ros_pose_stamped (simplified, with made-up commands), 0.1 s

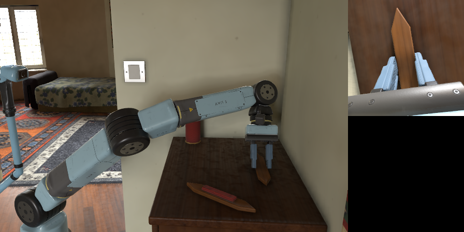R 936 -45 20, 0 -44 -90, -100 0 0, 35. Camera 769 -1008 467, -10 95 -29, 99 10 -1
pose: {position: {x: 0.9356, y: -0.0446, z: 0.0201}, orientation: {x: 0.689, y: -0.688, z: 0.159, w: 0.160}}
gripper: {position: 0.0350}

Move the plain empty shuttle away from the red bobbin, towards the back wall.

pose: {position: {x: 0.9355, y: -0.0453, z: 0.0182}, orientation: {x: 0.689, y: -0.688, z: 0.159, w: 0.160}}
gripper: {position: 0.0500}
